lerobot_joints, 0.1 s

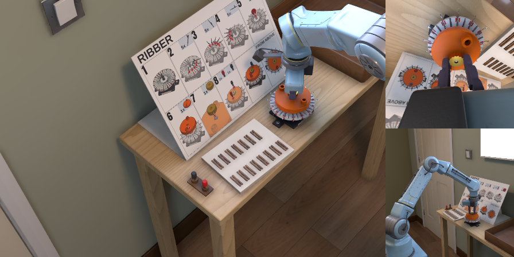R joints -20 40 -33 94 9 62 103, 603 -13 845, 1 0 -100, -61 79 0, 23. Torso joints 397. Camera 4 796 1887, 51 -40 -77, -69 -72 -8
{"j1.pos": -19.9, "j2.pos": 39.5, "j3.pos": -32.8, "j4.pos": 94.3, "j5.pos": 9.0, "j6.pos": 62.4, "j7.pos": 102.8, "grip.pos": 33, "t1.pos": 396.9}

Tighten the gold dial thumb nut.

{"j1.pos": -24.4, "j2.pos": 41.5, "j3.pos": -40.8, "j4.pos": 94.9, "j5.pos": 14.1, "j6.pos": 65.1, "j7.pos": 123.1, "grip.pos": 1, "t1.pos": 397.0}
